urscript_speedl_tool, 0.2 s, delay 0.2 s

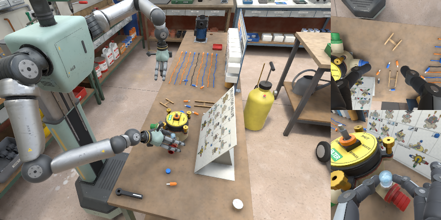R -2 743 647, 75 51 43, 50 0 -86, 19, tips 0 -19 144, 23 87 141, 0 18 146, -23 82 144. L -36 573 1019, 0 100 0, 22 0 97, 57, tips 0 38 145, 23 -103 129, 0 -36 147, -23 -103 129. Base. Camera 857, -3 65 76, 100 5 0

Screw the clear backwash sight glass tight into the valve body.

speedl(in_tool([-0.008, 0.011, 0.008, 1.52, -0.04, -0.85]), a=5) # right
rq_move(210) # right
set_thumb([0.000, 0.000, 0.000]) # right
set_index([0.000, 0.000, 0.000]) # right
set_middle([0.000, 0.000, 0.000]) # right
set_ring([0.000, 0.000, 0.000]) # right
speedl(in_tool([0.001, -0.003, -0.001, 0.00, 0.00, 0.00]), a=5) # left
rq_move(139) # left
set_thumb([0.000, 0.000, 0.000]) # left
set_index([0.000, 0.000, 0.000]) # left
set_middle([0.000, 0.000, 0.000]) # left
set_ring([0.000, 0.000, 0.000]) # left
set_base([0.000, 0.000, 0.00])
